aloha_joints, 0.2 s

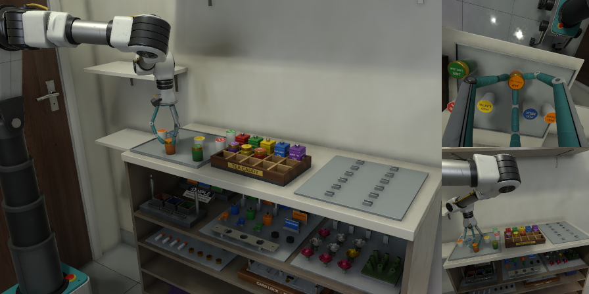R joints 84 77 -110 127 72 -70 -17, 411 -370 59, 0 0 -100, 34 94 0, 34, tips 0 -22 198, 21 13 199, -21 12 199. Torso joints 498. Base. Camera -730 -1385 604, 77 53 -36, 55 -83 -4
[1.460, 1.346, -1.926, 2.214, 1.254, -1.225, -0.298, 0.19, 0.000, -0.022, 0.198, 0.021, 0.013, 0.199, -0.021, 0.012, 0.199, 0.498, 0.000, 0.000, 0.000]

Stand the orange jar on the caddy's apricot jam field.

[1.476, 1.357, -1.913, 2.227, 1.274, -1.248, -0.304, 0.11, 0.000, -0.008, 0.194, 0.002, 0.001, 0.192, -0.001, 0.001, 0.193, 0.498, 0.000, 0.000, 0.000]
